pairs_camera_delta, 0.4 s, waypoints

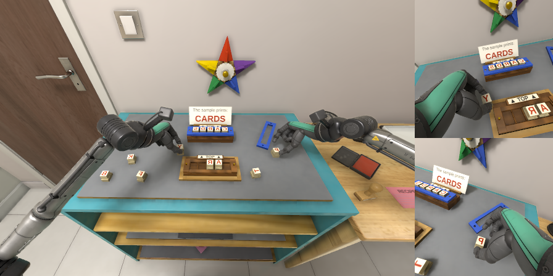R 256 26 572, -46 66 59, -6 -69 72, 28, tips 15 17 124, 15 76 126, 6 44 74, -10 40 66, -22 39 60. L -93 29 526, 47 60 65, 13 68 -72, 8, tips 15 -30 125, 15 -60 125, 7 -45 63, -10 -42 56, -22 -41 51. Base. Head 1 36. Camera 473, 0 -73 -69

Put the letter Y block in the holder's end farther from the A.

R: position x=+0 y=+0 z=+0 grip=-1 thumb thumb_x=+0 thumb_y=+1 thumb_z=+0 index index_x=+0 index_y=+0 index_z=+0 middle middle_x=+0 middle_y=+0 middle_z=-1 ring ring_x=+0 ring_y=+0 ring_z=-1 little little_x=+0 little_y=+0 little_z=+0 | L: position x=+42 y=+27 z=-22 rotation rx=+0.2 ry=+5.7 rz=+5.3 grip=-8 thumb thumb_x=+1 thumb_y=-15 thumb_z=-4 index index_x=+2 index_y=+14 index_z=-5 middle middle_x=+0 middle_y=+0 middle_z=+0 ring ring_x=-1 ring_y=+0 ring_z=+0 little little_x=+1 little_y=+1 little_z=+1 | base forward=-1 left=+0 turn_left=+0.0 | head pan=-0.1 tilt=-0.2
